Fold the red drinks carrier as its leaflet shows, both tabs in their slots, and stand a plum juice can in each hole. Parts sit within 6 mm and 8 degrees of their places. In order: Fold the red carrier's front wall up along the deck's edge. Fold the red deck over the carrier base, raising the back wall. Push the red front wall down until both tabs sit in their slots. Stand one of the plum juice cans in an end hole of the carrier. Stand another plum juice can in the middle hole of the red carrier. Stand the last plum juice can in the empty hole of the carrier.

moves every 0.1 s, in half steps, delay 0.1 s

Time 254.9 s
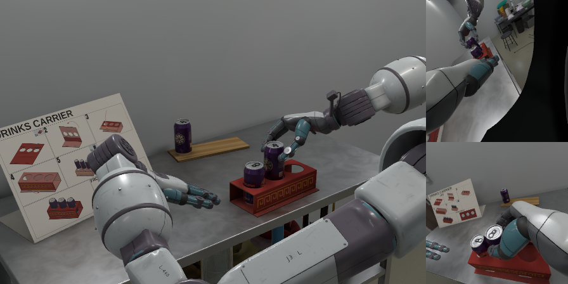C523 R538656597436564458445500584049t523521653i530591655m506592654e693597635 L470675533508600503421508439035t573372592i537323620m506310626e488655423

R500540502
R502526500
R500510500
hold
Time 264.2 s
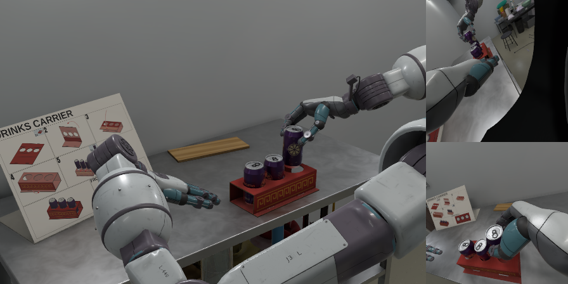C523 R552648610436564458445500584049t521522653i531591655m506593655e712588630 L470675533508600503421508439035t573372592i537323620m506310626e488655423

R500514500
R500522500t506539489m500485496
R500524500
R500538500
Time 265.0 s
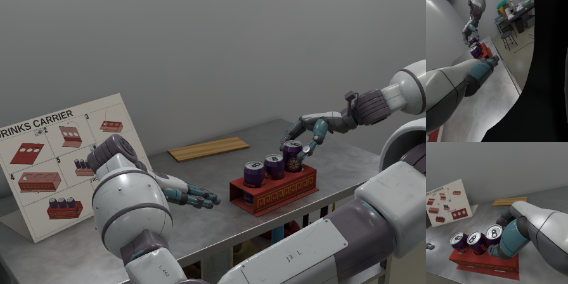C523 R552661610436564458445500584049t524522653i530591655m506592655e711597632 L470675533508600503421508439035t573372592i537323620m506310626e488655423

R500526500
R500508500t502539489
hold
hold
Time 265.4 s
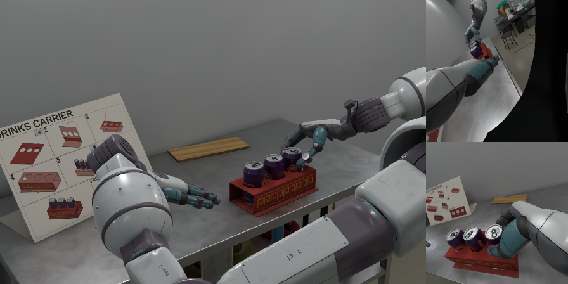C523 R552665609436564458445500584049t524522653i531591655m506592655e711602633 L471675533508600503421508439035t573372592i537323620m506310626e488654423

hold
R500504500t500520496i499487497m500493498
R500502500t499500500i500499500m500499500
Rt500499500i500501500m500501500
R500500500
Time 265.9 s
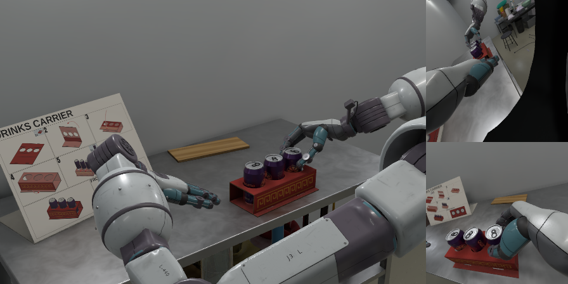C523 R552665609436564458445500584052t523520653i530592655m506592655e711602633 L470675533508600503421508439035t573372592i537323620m506310626e488654423

Rt500501500i500501500m500501500
R504494502t500500499i500501500m500501500
R519480511t500496500i500505500m500505500
R535464524t499494500i500509500m500509500
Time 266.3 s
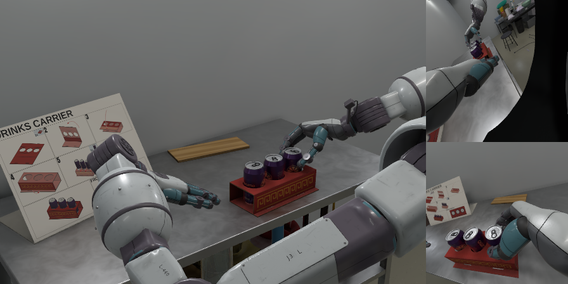C523 R553665610436564458445500584055t524518653i531594655m506594655e711602633 L470675533508600503421508439035t573372592i537323620m506310626e488654423

R546454530t498491500i499512500m500510500
R548450533t498491500i499510500m500510500e551438475
R554446539t498495500m500506500e558434469
R560438547e568448463
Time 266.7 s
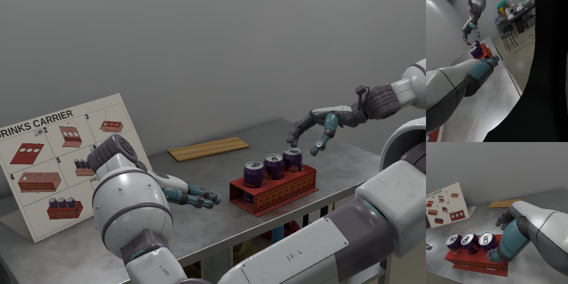C523 R562656616435564458445500584077t522509653i530606655m506606655e720594629 L471675533508600503421508439035t573372592i537323620m506310626e488654423

R565434551e576470462
R566440549e572490464
R540458532e545494476
R515486511e516500491
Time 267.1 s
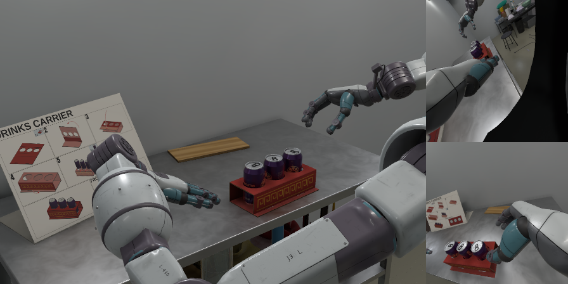C523 R574643626435564458446500584079t521508653i530608655m506607655e735587622 L471675533508600503421508439035t573372592i537323620m506310626e488654423

R498500500e498500500
Re500498500
hold
hold
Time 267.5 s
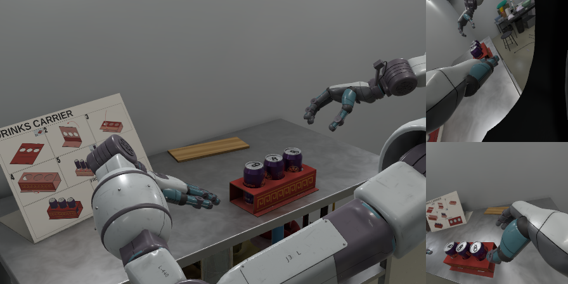C523 R575642626436564458445500584079t521508653i530608655m506607655e737587620 L470675533508600503421508439035t573372592i537323620m506310626e488655423

hold
hold
hold
hold
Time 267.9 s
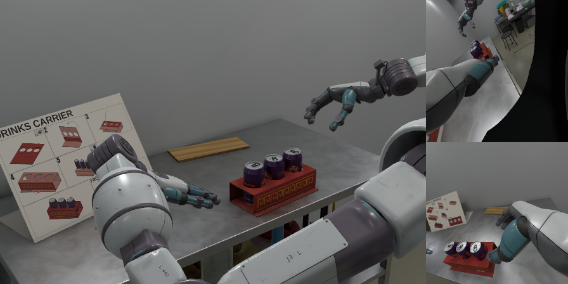C523 R575642626436564458445500584079t521508653i530608655m506607655e737587620 L470675533508600503421508439035t573372592i537323620m506310626e488655423

hold
hold
hold
hold
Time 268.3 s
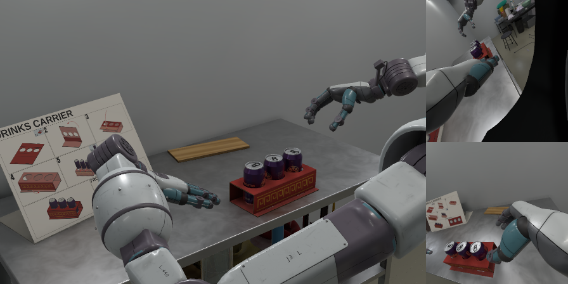C523 R575642626436564458445500584079t521508653i530608655m506607655e737587620 L470675533508600503421508439035t573372592i537323620m506310626e488655423

done
